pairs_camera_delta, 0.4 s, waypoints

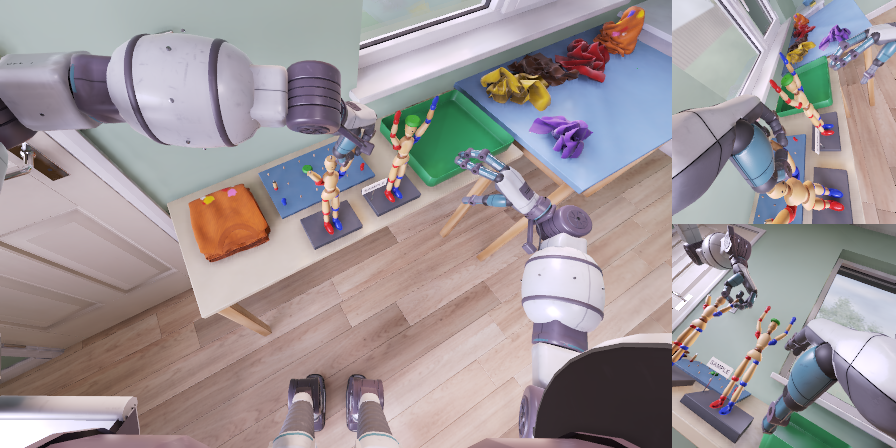R 357 -119 762, -66 -26 71, -38 -70 -60, 119, tips 21 -14 152, 30 130 154, 6 130 154. L 37 -161 644, -5 43 90, -54 75 -38, 0, tips 23 -43 131, 31 -69 136, 9 -56 79. Base. Camera 1508, 0 -47 -88

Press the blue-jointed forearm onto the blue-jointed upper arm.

R: position x=+0 y=-1 z=+0 thumb thumb_x=+0 thumb_y=+0 thumb_z=+0 index index_x=+0 index_y=+0 index_z=+0 middle middle_x=+0 middle_y=+0 middle_z=+0 | L: position x=-3 y=+1 z=+0 rotation rx=-0.1 ry=-0.4 rz=+0.1 thumb thumb_x=+5 thumb_y=-12 thumb_z=-5 index index_x=+0 index_y=+17 index_z=-11 middle middle_x=+0 middle_y=+0 middle_z=+0 | base forward=+0 left=+0 turn_left=+0.0
